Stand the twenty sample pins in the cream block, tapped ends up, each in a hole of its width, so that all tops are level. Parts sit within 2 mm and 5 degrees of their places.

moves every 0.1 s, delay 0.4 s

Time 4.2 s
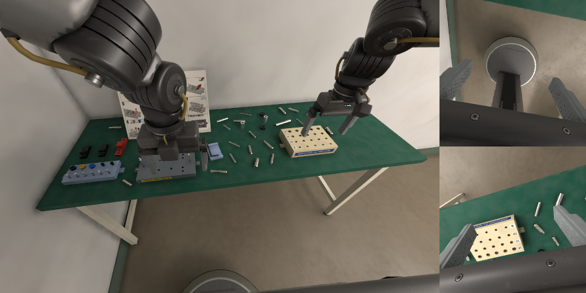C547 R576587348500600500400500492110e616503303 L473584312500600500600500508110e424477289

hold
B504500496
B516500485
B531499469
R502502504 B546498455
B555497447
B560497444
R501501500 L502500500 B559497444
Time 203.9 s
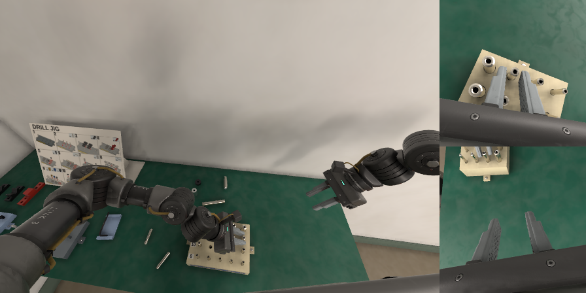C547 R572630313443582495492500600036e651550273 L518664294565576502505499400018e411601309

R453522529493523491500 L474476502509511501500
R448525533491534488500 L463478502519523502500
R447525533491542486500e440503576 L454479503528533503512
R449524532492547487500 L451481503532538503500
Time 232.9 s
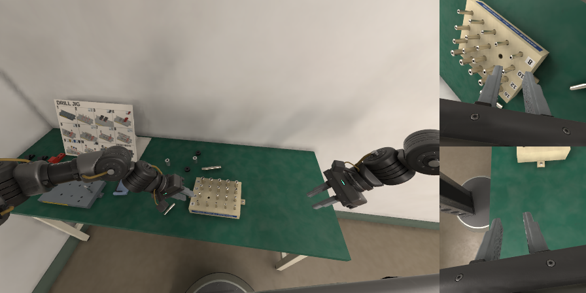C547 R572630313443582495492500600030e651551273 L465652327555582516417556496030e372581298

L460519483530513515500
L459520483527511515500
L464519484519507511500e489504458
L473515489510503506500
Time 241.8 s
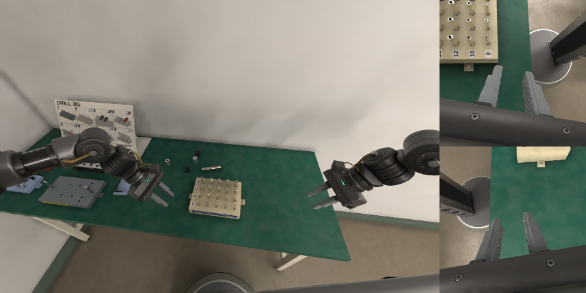C547 R572630313443582495492500600030e651551273 L449642318555581479463502407030e366573295

L449485472499512501500e481474473
L457486476499508501500e484473476
L469489483499504500500e488480481
L480493489499502500500
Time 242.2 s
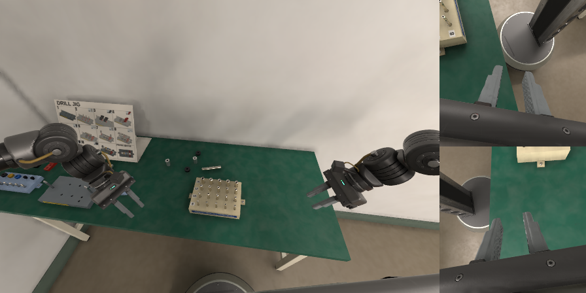C547 R572630313443582495492500600030e651551273 L427636306548582468444501417030e355563285

L490497495
hold
hold
hold
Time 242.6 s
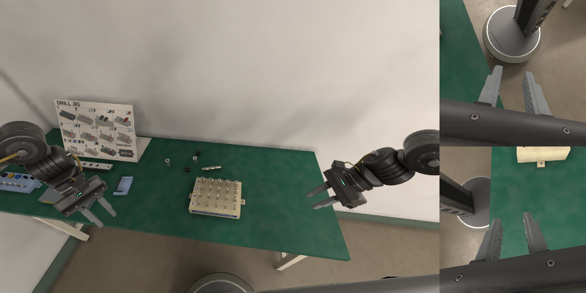C547 R572630313443582495492500600030e651551273 L412631298544582464436500423030e348554275

hold
hold
hold
hold
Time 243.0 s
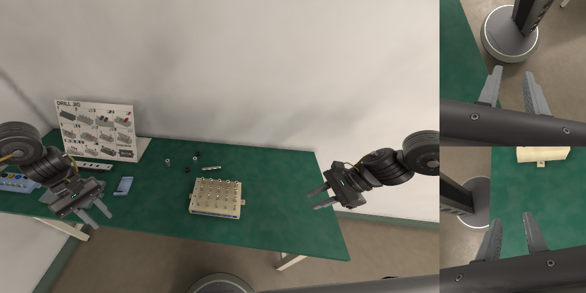C547 R572630313443582495492500600030e651551273 L410631296544582463436500423030e347553273

hold
hold
hold
hold
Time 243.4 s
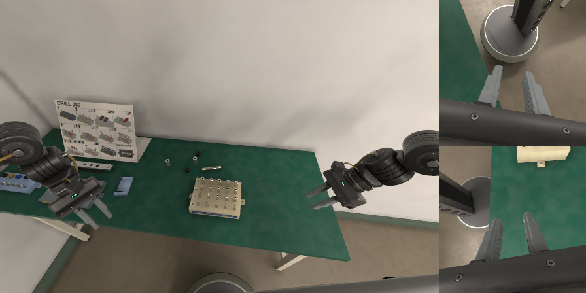C547 R572630313443582495492500600030e651551273 L410631296544582463436500424030e347553273

hold
hold
hold
hold
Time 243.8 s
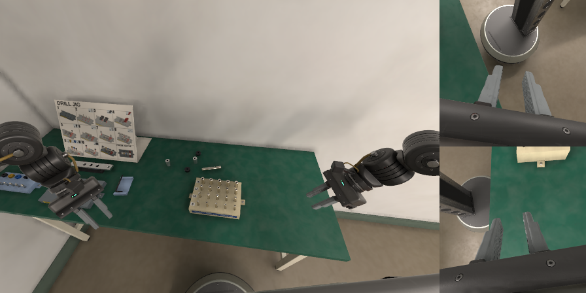C547 R572630313443582495492500600030e651551273 L410631296544582463436500424030e347553273

done
